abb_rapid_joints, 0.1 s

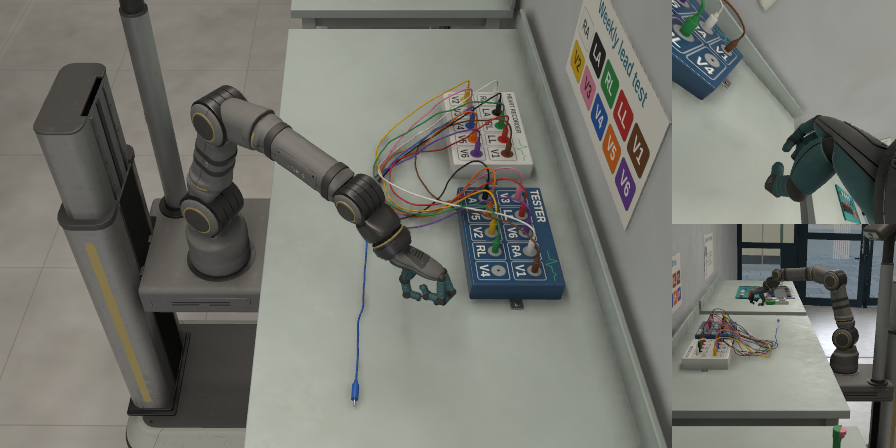R joints 27 7 -13 91 7 35 -25, 468 -315 959, 6 -26 -96, 91 -37 16, 10, tips 15 23 90, 15 55 92, 5 37 63. Torso joints 358. Base. Camera 331 -1053 1917, -1 69 -72, 100 1 -1
MoveAbsJ [27.4,7.4,-12.7,90.5,7.1,34.7,-24.6], vmax, fine, tool0;
g_MoveTo 10.1;
Set_thumb [14.7,23.4,90.1];
Set_index [14.7,55.4,91.6];
Set_middle [5.4,36.8,62.5];
Set_torso [357.8];
Set_base [0.0,0.0,0.0];

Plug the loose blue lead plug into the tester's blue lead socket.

MoveAbsJ [30.5,3.2,-13.9,96.3,6.0,32.2,-40.4], vmax, fine, tool0;
g_MoveTo 9.8;
Set_thumb [14.8,23.6,90.0];
Set_index [14.7,55.2,91.5];
Set_middle [5.4,36.9,62.7];
Set_base [0.0,-0.2,0.0];
